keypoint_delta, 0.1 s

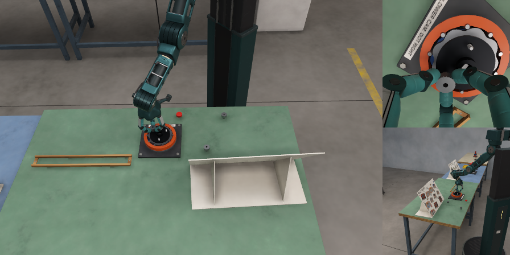R -196 983 815, -1 100 -1, 9 0 -100, 18, tips 0 -18 152, 15 8 152, -15 9 152. Base. Camera 1859, -3 77 64, 100 4 0

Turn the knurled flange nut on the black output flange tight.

R499499500515500483489500517t500514493i486492492m517491491 B500500500
